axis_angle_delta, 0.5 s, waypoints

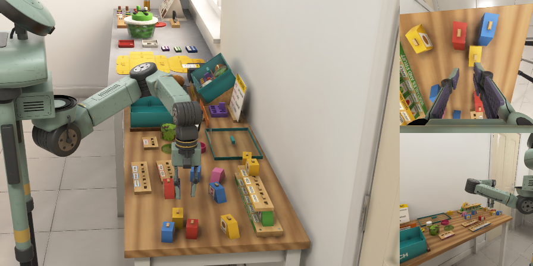R 581 -195 103, 0 0 -100, -98 21 0, 31. Base. Camera 218 -1609 926, 25 88 -40, 96 -26 3

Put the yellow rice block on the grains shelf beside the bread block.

position: -2.5 -1.2 -1.7; rotation: 0.04 0.13 -0.99 1.7; gripper: 4.4
base: 0.0 0.0 0.0
